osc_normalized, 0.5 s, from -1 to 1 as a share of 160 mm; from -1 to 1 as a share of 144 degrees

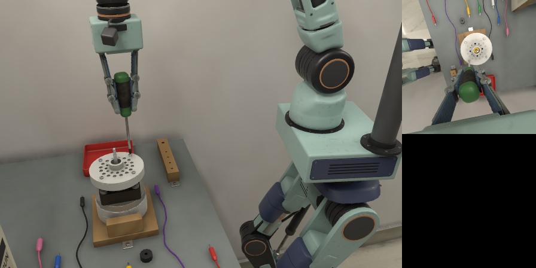R 501 73 298, 0 1 -100, 96 26 0, 26. Base. Camera 384 810 642, -6 -86 -51, -100 7 0

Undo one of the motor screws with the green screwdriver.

[0.014, -0.006, 0.003, -0.002, 0.003, -0.417, 1.00, 0.000, 0.000, 0.000]
